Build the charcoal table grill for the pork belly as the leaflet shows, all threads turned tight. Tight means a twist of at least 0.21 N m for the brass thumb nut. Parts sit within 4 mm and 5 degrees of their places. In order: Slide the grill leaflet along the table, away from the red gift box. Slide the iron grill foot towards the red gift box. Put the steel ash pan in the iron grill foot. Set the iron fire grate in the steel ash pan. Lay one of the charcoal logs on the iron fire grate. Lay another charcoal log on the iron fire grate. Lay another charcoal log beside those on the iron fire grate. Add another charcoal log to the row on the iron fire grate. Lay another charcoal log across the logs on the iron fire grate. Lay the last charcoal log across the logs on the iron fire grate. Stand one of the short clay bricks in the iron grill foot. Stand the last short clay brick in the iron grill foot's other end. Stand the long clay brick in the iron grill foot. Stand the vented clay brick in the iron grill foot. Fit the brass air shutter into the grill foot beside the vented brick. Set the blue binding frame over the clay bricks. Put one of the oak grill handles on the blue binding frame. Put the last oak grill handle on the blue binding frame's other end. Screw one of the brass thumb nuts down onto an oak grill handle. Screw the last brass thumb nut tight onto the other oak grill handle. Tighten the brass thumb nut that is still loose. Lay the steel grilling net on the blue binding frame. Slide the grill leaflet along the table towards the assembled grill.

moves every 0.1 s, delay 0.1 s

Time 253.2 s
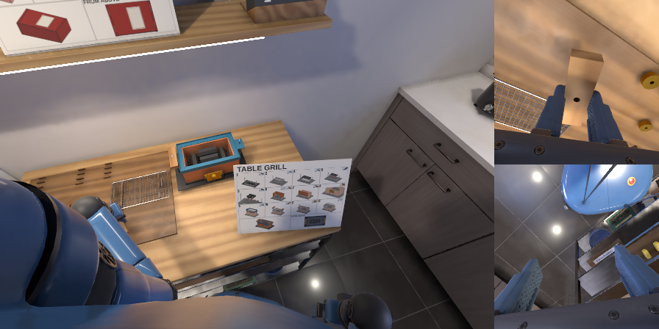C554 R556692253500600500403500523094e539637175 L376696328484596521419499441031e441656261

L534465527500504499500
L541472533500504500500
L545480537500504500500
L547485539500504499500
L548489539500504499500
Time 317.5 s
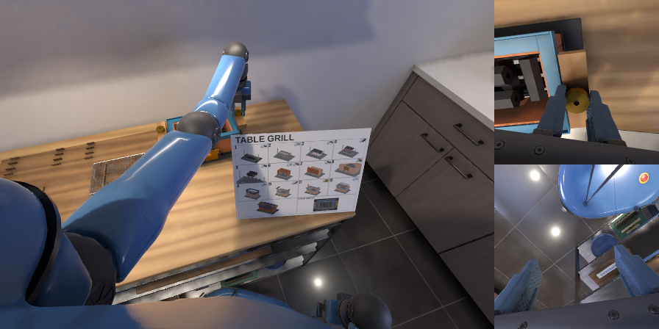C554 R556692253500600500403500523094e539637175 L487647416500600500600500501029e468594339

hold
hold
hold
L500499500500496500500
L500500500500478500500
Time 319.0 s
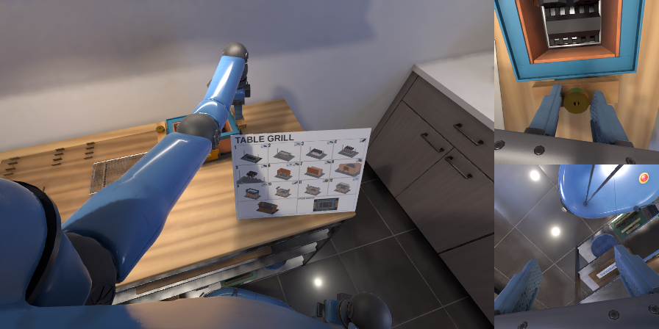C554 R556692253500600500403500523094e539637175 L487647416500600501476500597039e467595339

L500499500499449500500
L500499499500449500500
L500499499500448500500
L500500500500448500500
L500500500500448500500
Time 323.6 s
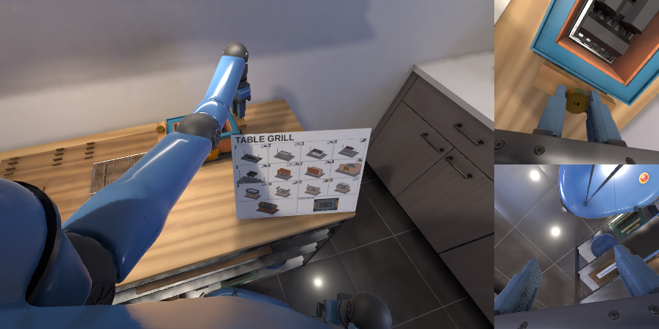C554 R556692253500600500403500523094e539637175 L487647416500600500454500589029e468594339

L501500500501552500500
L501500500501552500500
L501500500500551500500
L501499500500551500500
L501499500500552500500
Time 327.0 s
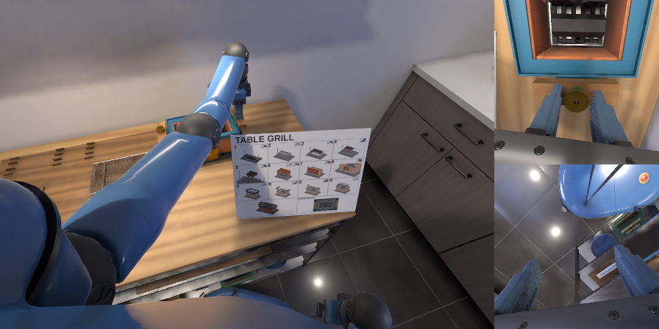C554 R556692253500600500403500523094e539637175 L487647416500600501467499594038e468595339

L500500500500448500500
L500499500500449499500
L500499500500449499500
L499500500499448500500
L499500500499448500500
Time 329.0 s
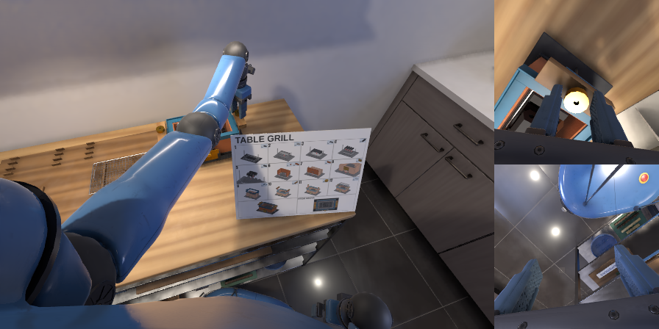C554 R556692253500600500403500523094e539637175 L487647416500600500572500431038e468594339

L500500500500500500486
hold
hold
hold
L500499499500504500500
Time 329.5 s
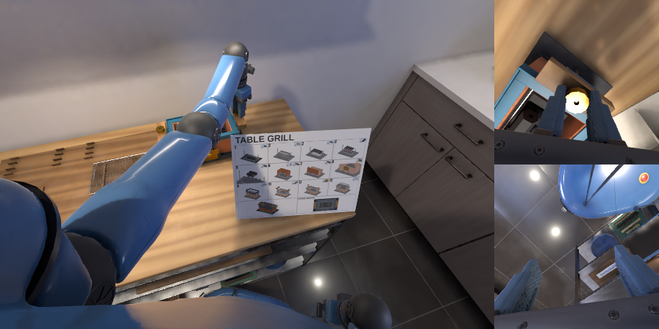C554 R556692253500600500403500523094e539637175 L487647416500600500572500431029e468594339

L500499499500522500494
L500499500500541500500
L500499500500550500500
L500499500500552500500
L500499500500552500500
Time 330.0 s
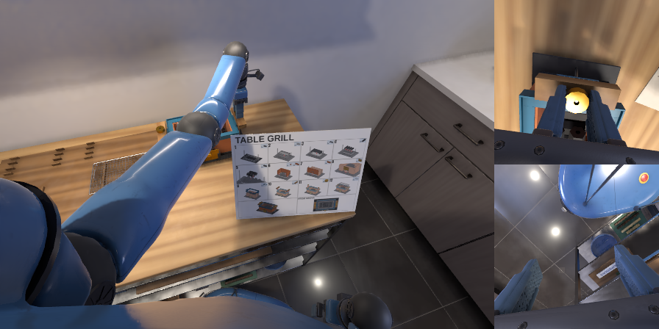C554 R556692253500600500403500523094e539637175 L487647416500600500518500402029e468594339

L500499500500551500500
L500499500500551500500
L500499500500552499500
L500499500500552499500
L500499500500552500500
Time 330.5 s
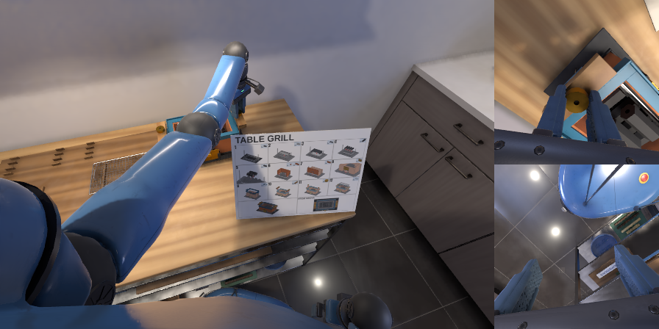C554 R556692253500600500403500523094e539637175 L487647416500600500422500437029e467594339

L500499500501552500500
L500499500501551500500
L500499500500551500500
L500499500500552500500
L500499500500552500500
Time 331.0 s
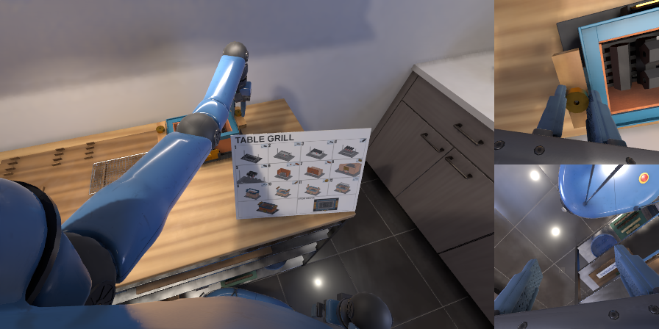C554 R556692253500600500403500523094e539637175 L487647416500600500405500530029e467595339

L500499500500552500500
L501499500500552500500
L501499500500551500500
L501499500500552500500
L501499500500552500500
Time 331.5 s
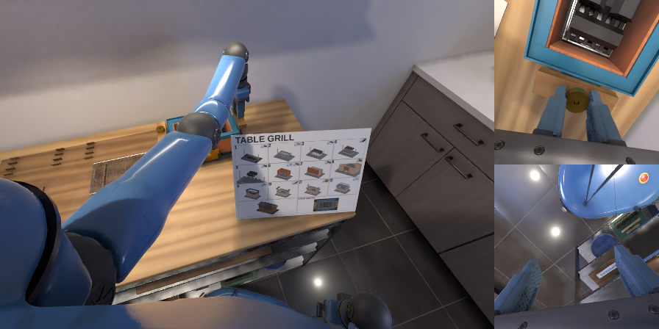C554 R556692253500600500403500523094e539637175 L487647416500600500472500596029e468594339

L501499500500552499500
L501499500500552499500
L501499500500552500500
L501499500501551500500
L501499500501551500500
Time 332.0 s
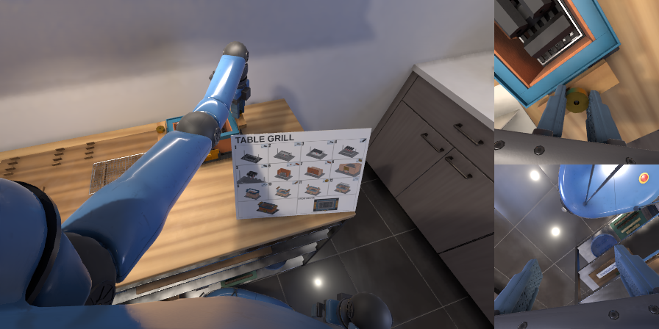C554 R556692253500600500403500523094e539637175 L487647416500600500564500577029e468594339

L501499500500552500500
L501499499500552500500
L501499499500548500500
L501499499500530500500
L500499499500511500500
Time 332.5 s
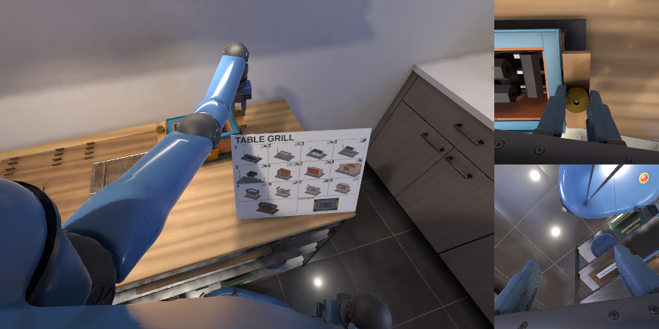C554 R556692253500600500403500523094e539637175 L487647416500600500600500503029e468594339

hold
hold
L501499499500499500510
hold
hold
hold
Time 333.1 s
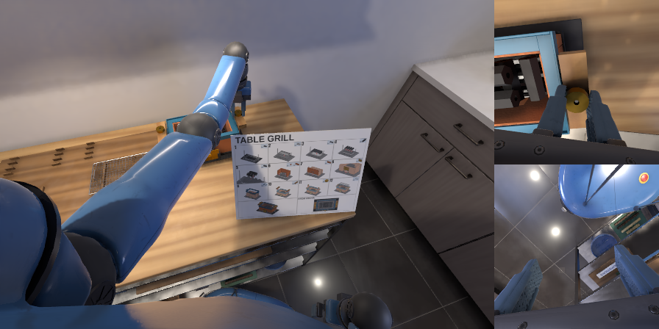C554 R556692253500600500403500523094e539637175 L487647416500600500600500502035e468595339

L500499500500497500500
L499500500500479500500
L499500500500459500500
L499500500500450500500
L500500500500448500500
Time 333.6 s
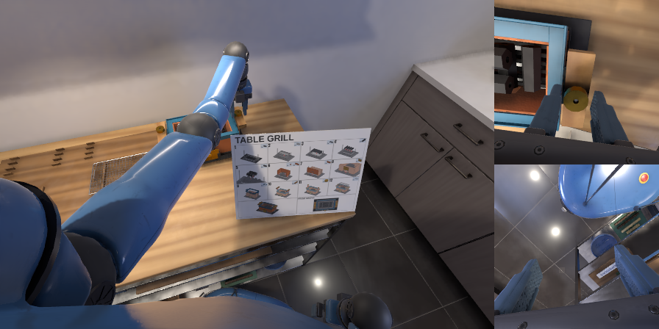C554 R556692253500600500403500523094e539637175 L487647416500600500591500542039e468594339

L500500500500448500500
L500499500500448500500
L500499500500448500500
L500500500500449500500
L500500500500449500500
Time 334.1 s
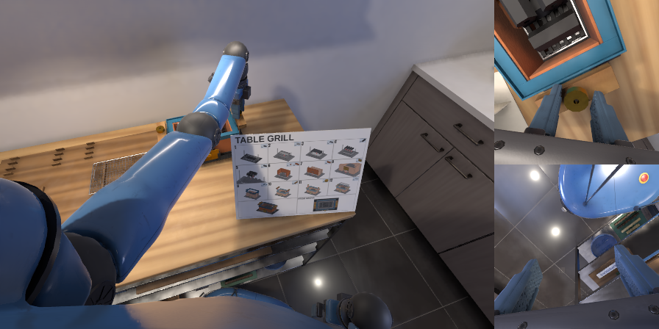C554 R556692253500600500403500523094e539637175 L487647416500600500515500599039e468594339

L500500499500448500500
L500500499500448500500
L500500500500448500500
L500500500500448500500
L500500500500449500500
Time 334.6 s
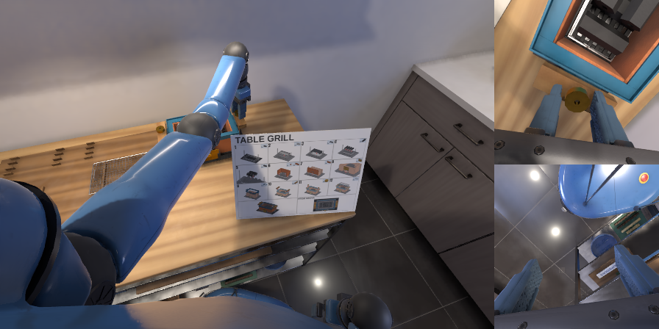C554 R556692253500600500403500523094e539637175 L487647416500600500426500567039e468594339

L500500500500449500500
L500499500500448500500
L500499500500448500500
L500499500500449500500
L500500500500449500500
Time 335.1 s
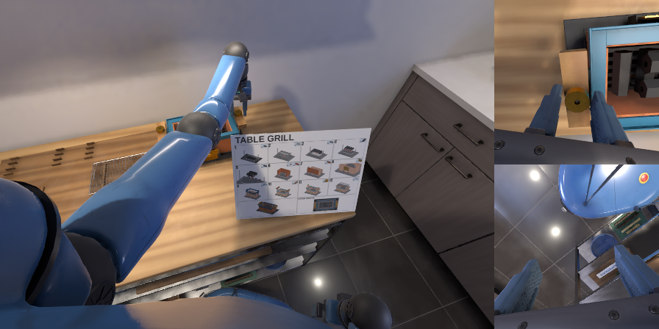C554 R556692253500600500403500523094e539637175 L487647416500600500403500476039e468594339

L500500500500448500500
L500500500500448500500
L500499500500448500500
L500499499500448500500
L500500499500449500500
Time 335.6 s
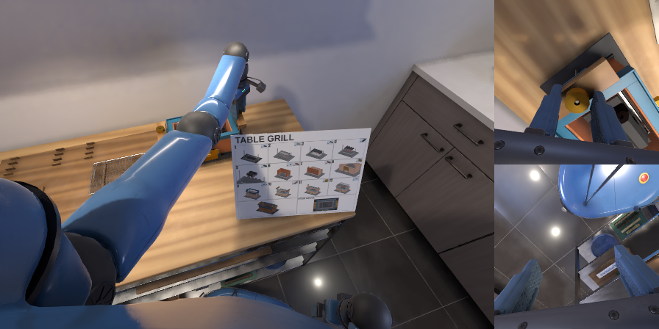C554 R556692253500600500403500523094e539637175 L487647416500600500466500406039e468594339

L500500500500449500500
L500500500500448500500
L500500500500448500500
L500500500500452500500
L500500500500470500500
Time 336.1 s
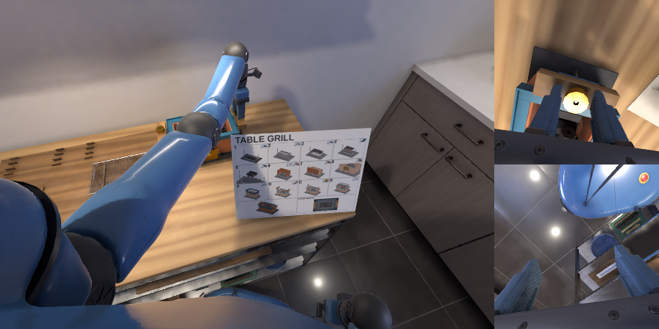C554 R556692253500600500403500523094e539637175 L487647416500600500559500419039e467594339

hold
hold
L500499500500500500485
hold
hold
hold
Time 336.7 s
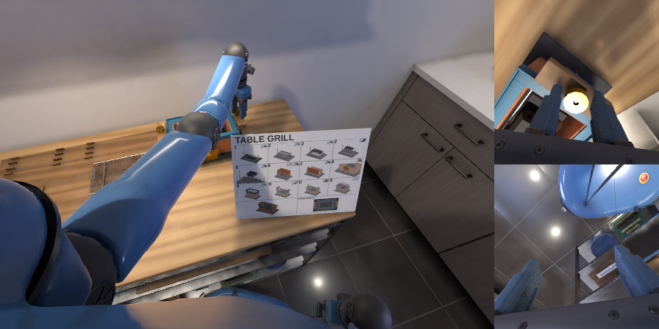C554 R556692253500600500403500523094e539637175 L487647416501600500572499431032e467594339

hold
L500500499
L500500499500504500500
L500500499500522500494
L500500499500541500500
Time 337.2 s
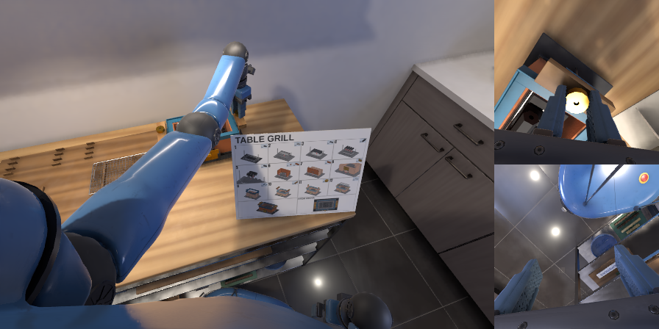C554 R556692253500600500403500523094e539637175 L487647416500600500561500421028e467594339

L500500499500550500500
L500500499500552500500
L500500500500552500500
L500500500500551500500
L500500500500551499500
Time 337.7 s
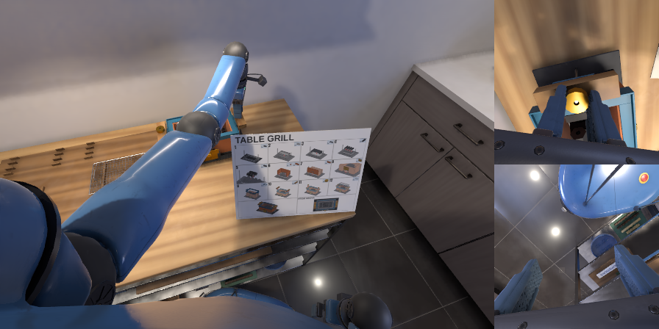C554 R556692253500600500403500523094e539637175 L487647416500600500470500405028e468593339

L500500500500552499500
L500500500500552500500
L500500500501552500500
L500500500501552499500
L500499500500552499500
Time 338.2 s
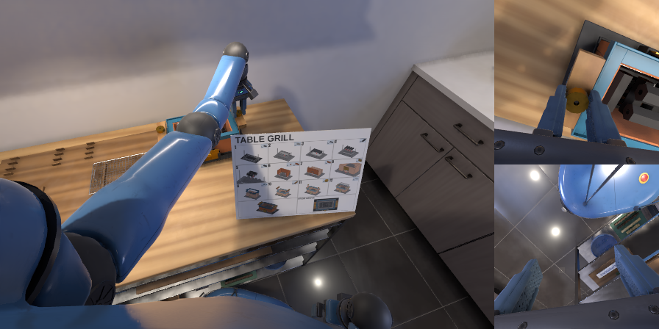C554 R556692253500600500403500523094e539637175 L487647416500600500404500472028e467594339

L500499500500551500500
L500499500500551500500
L500499500500552500500
L501499500500552499500
L501499500500552499500
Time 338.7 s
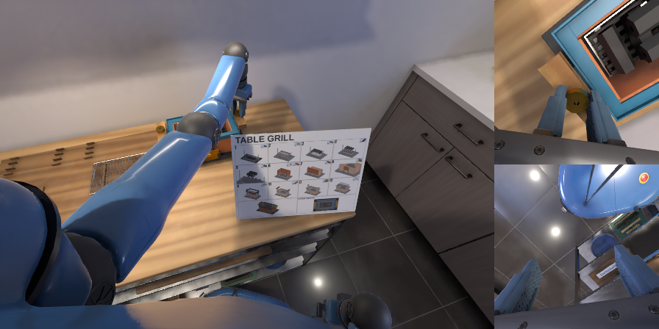C554 R556692253500600500403500523094e539637175 L487647416500600499423500564028e467594339

L501499500500552499500
L501499500501551500500
L501499500501551500500
L501499500500552500500
L500499500500552500500
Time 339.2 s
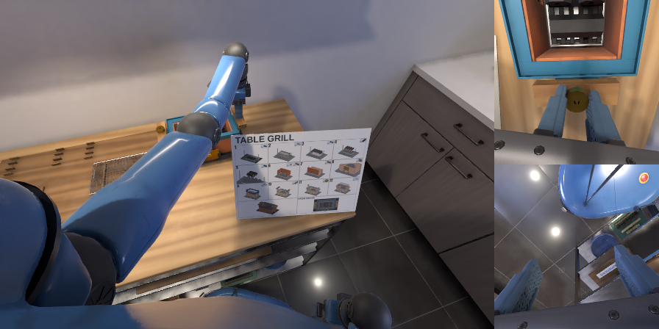C554 R556692253500600500403500523094e539637175 L487647416500600500511500599027e468594339

L500499500500552499500
L500499500500552499500
L500499500500552500500
L500499500500551500500
L500499500500551499500
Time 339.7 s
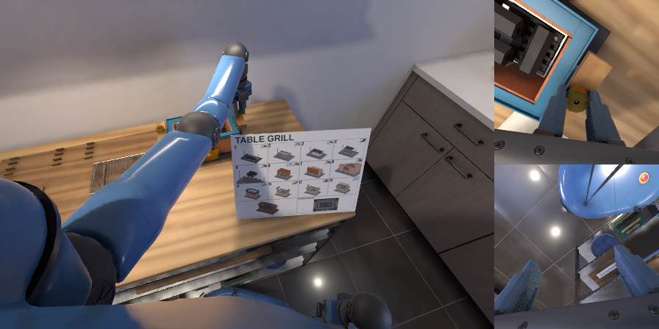C554 R556692253500600500403500523094e539637175 L487647416500600499589500546027e468593339

L500499500500548499500
L500499500501530499500
L501499500501511499500
hold
L501499500500500500500
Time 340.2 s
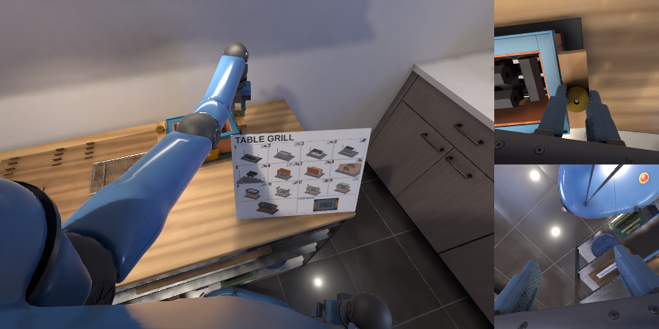C554 R556692253500600500403500523094e539637175 L487647416500600500600500501027e468594339

hold
hold
L500499500500500500511
hold
hold
hold
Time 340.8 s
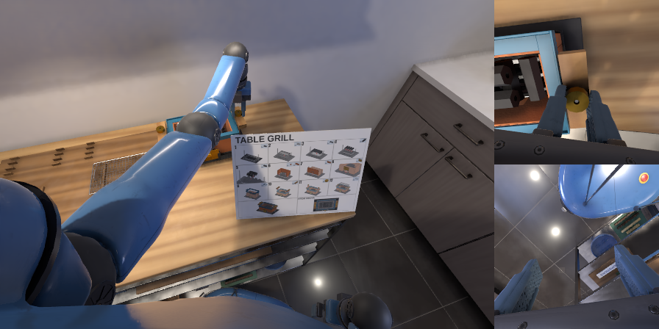C554 R556692253500600500403500523094e539637175 L487647416500600500600500501038e467594339

L500500500500496500500
L500500500500478500500
L500500500500459500500
L500500499500450500500
L500500499500448500500
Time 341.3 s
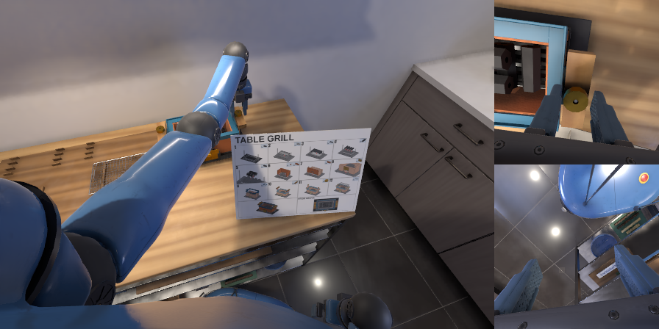C554 R556692253500600500403500523094e539637175 L487647416500600500591500542038e467594339

L500500500499448500500
L500500500499449500500
L499499500500449501500
L499500500500448501500
L500500500500448500500
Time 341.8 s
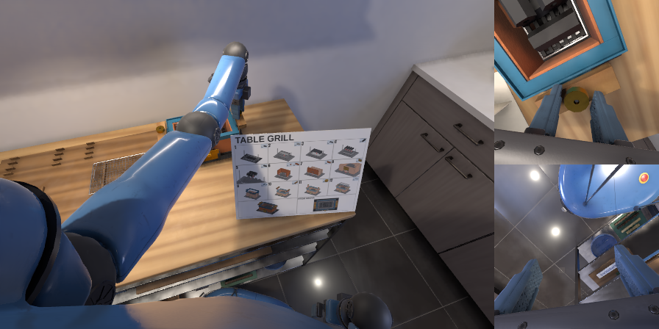C554 R556692253500600500403500523094e539637175 L487647416500600500515500599038e468594339

L500499500500448500500
L500499499500448500500
L500500499500449500500
L500500500499449500500
L500500500499448500500
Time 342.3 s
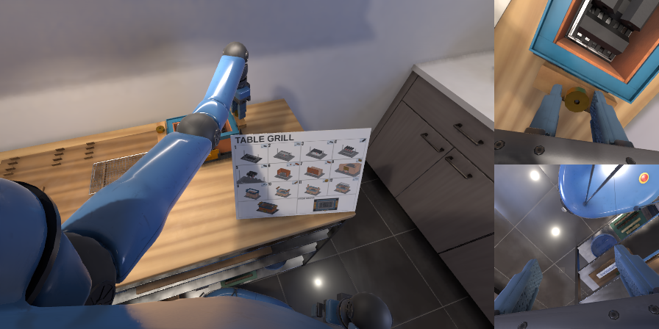C554 R556692253500600500403500523094e539637175 L487647416500600500433500575038e467595339

L500499500500448500500
L500500500500449500500
L500500500500449500500
L500500500500448501500
L500499500500448501500
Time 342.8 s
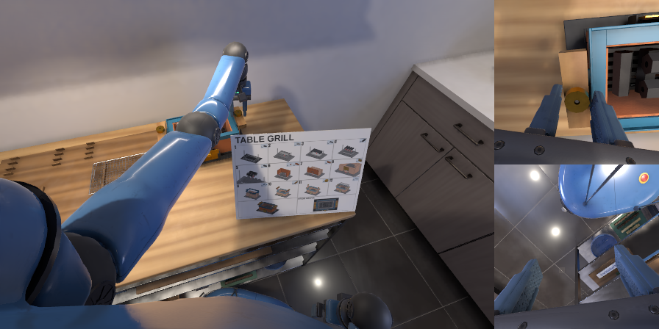C554 R556692253500600500403500523094e539637175 L487647416500600500403500476038e468594339

L500499500500448500500
L500500499500448500500
L500500499500449500500
L500499500500449500500
L500500500500452500500
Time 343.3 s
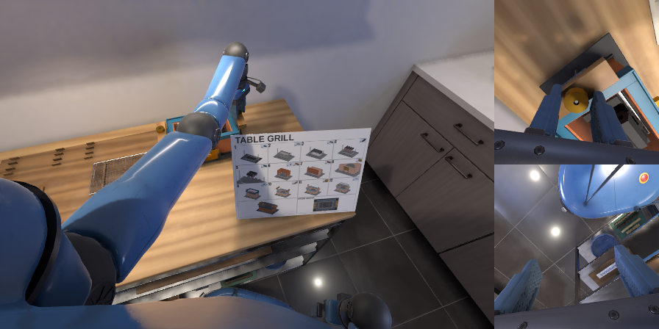C554 R556692253500600500403500523094e539637175 L487647416500600500466500406038e468594339

L500500500500470500500
hold
hold
L500499500500500500478
hold
hold
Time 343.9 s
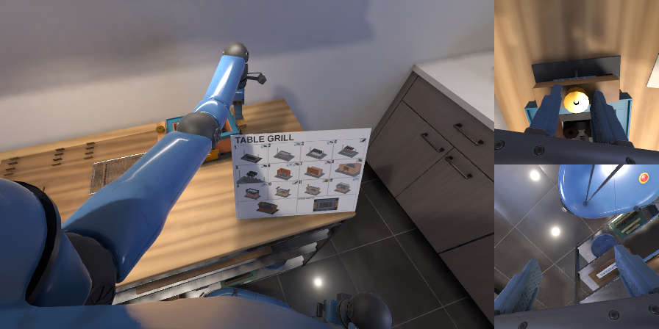C554 R556692253500600500403500523094e539637175 L487647416500600500502500400038e468594339

L500500500
hold
hold
L500500500500504500500
L500500500500522500500
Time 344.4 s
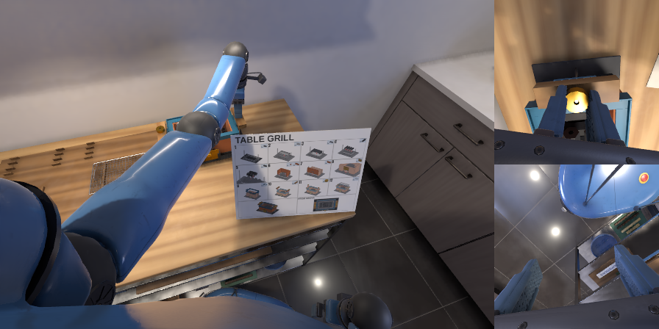C554 R556692253500600500403500523094e539637175 L487647416500600500501500400027e468594339

L500500500500540500500
L500500500500549500500
L500500500500551500500
L500500500500551499500
L500500500500551499500
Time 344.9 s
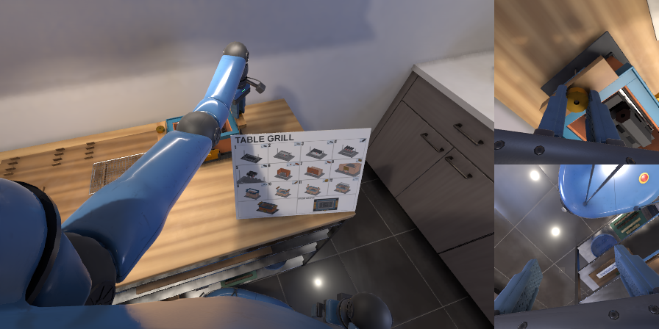C554 R556692253500600500403500523094e539637175 L487647416500600500429500429027e468594339

L500500500500551499500
L500500500500551499500
L500500500500551499500
L500500500500551499500
L501500500500550499500
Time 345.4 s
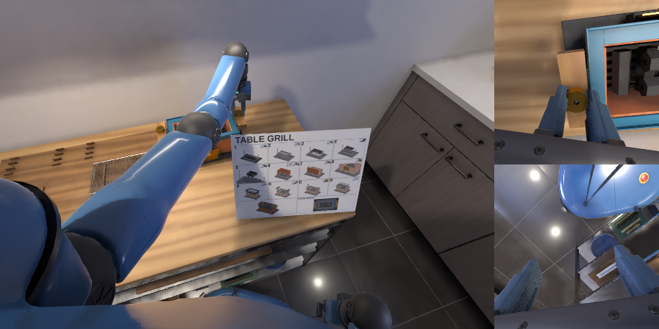C554 R556692253500600500403500523094e539637175 L487647416500600500402500518027e468594339

L501500500500551499500
L501500500500551499500
L501500500500551499500
L501500500500551499500
L501500500500550499500
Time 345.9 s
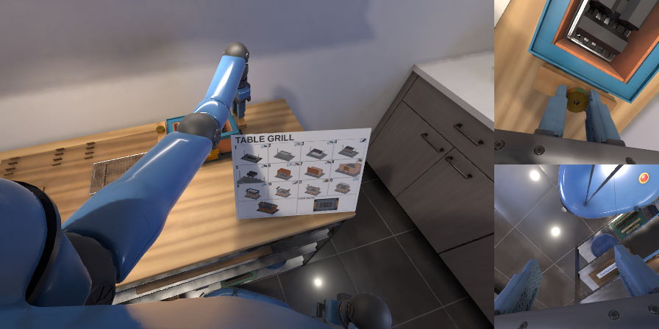C554 R556692253500600500403500523094e539637175 L487647416500600500459500591027e468594339

L501500500499543499500
L501500500499537499500
L501500500500534499500
L501499500500534500500
L501499500500534500500
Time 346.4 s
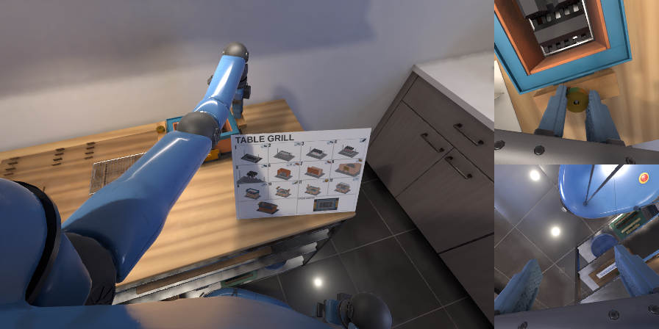C554 R556692253500600500403500523094e539637175 L487647416500600500531500595027e468594339

L501499500500531500500
L501499499500520499500
hold
hold
L501499500500502500500
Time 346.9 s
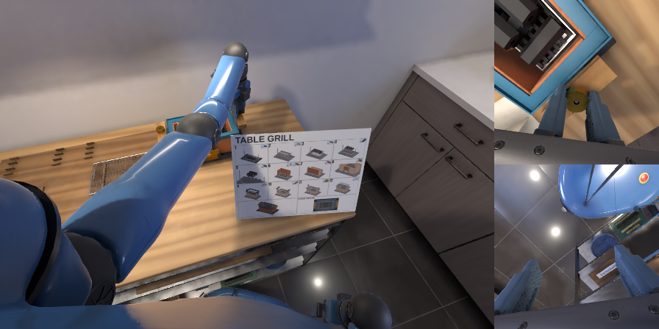C554 R556692253500600500403500523094e539636175 L487647416500600500562500578027e468594339

hold
hold
L501499500500501500515
hold
hold
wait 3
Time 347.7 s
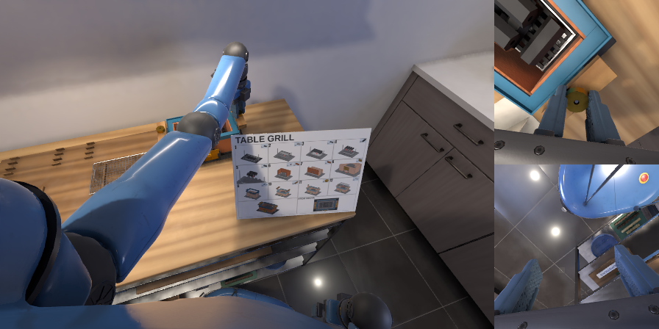C554 R556692253500600500403500523094e539637175 L487647416500600500563500578027e468594339

hold
L499500499
L499498499
L499489500
L499479500500498500500
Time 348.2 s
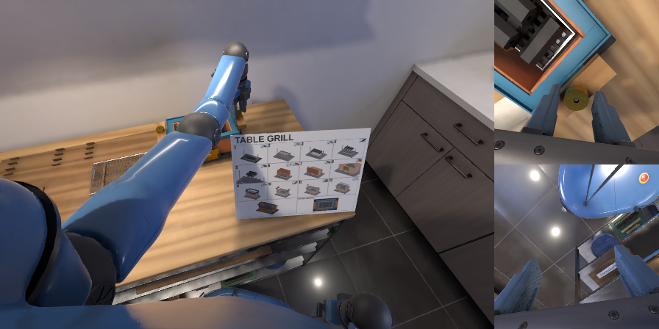C554 R556692253500600500403500523094e539637175 L487646416500600500563500577042e468594339

L499482499500484500500
L498492499500469500500
L496497499500461500500
L496498499500458500500
L496498499500458500500
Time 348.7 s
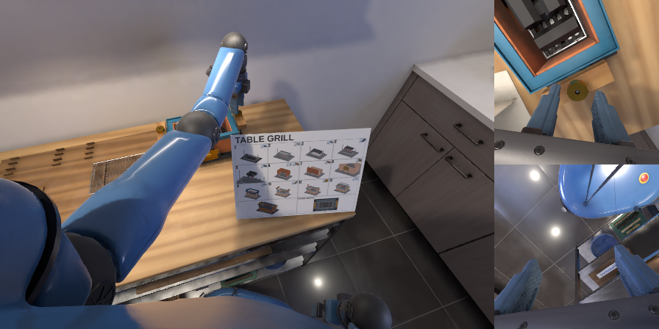C554 R556692253500600500403500523094e539637175 L486640416500600500521500598042e467594339

L496499499499458500500
L496499499499457500500
L497498499500457500500
L497498499500457500500
L497498499500457500500
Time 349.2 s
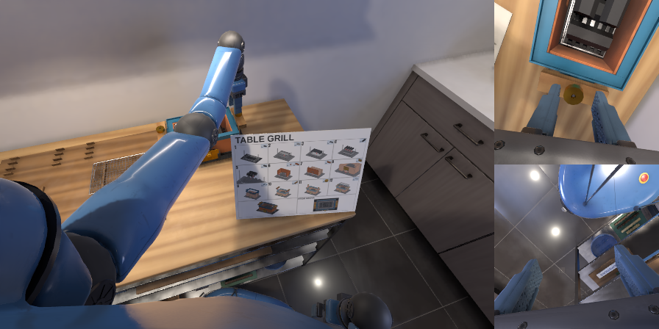C554 R556692253500600500403500523094e539637175 L484639416500600500443500582042e466595339

L496498499500457500500
L496498499500457500500
L496498499500457500500
L496498499500458500500
L496498499500458500500
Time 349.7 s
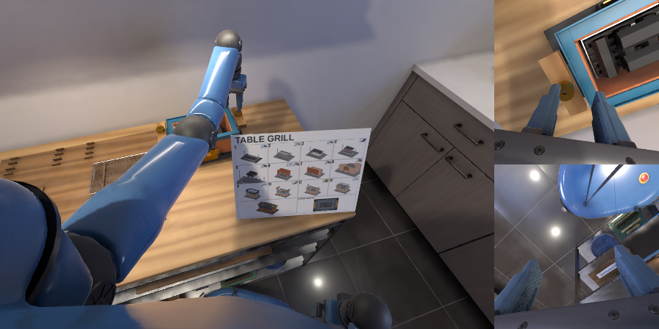C554 R556692253500600500403500523094e539637175 L482638415500600500401500515042e465597339

L497498499500457500500
L497498499499457500500
L496498499499457500500
L496498499500457500500
L496498499500457500500
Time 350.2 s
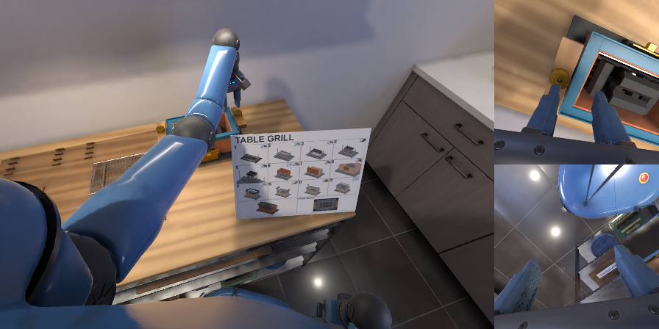C554 R556692253500600500403500523094e539637175 L480637415500600500422500438042e464597339

L496498499500457500500
L497498499500457500500
L497498499500458500500
L497498499500458500500
L497498499500461500500
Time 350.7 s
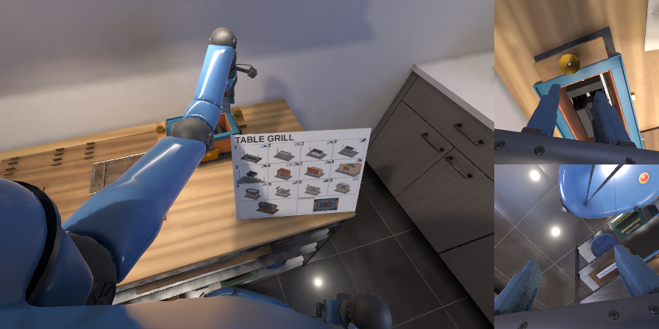C554 R556692253500600500403500523094e539637175 L478636414500600500491500400042e463598339

L497498499500465500500
L497499500500472500500
L498499500500480500500
L499499500500489500500
hold
